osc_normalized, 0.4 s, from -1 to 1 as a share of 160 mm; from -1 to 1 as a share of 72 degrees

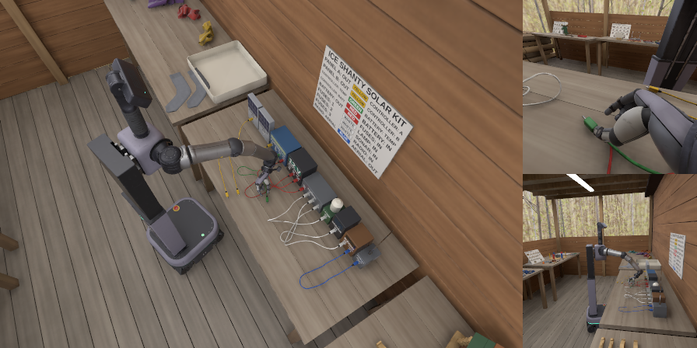R 377 -436 835, -26 -64 -72, -93 37 0, 15, tips 13 20 104, 13 58 105, 6 36 62, -8 34 56. Base. Camera -215 -951 2340, 38 35 -86, 69 -72 1

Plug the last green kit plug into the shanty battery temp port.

[-0.021, -0.069, -0.108, 0.000, 0.000, 0.000, 0.80, -0.001, 0.022, 0.000, 0.000, -0.029, 0.000, 0.000, 0.000, 0.000, 0.000, 0.000, 0.000, 0.000, 0.000, 0.000]
